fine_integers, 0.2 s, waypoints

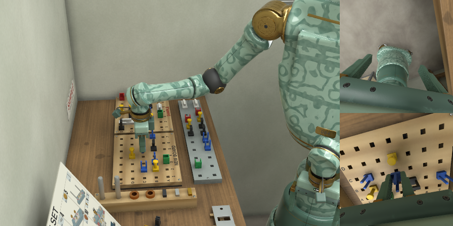R 292 -576 868, -1 0 -100, -81 -59 0, 21. L 346 43 899, 0 0 -100, 0 -100 0, 110. Base. Camera 1315 165 1774, -73 -45 -52, -52 85 0
29225,-57558,86803,-28006,14219,145,2090,34550,4255,89932,-31410,-1,4,11000,0,0,0

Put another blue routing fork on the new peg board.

29193,-57474,85648,-28027,14199,72,39,34564,4240,89948,-31413,-2,7,11000,-2,4,1
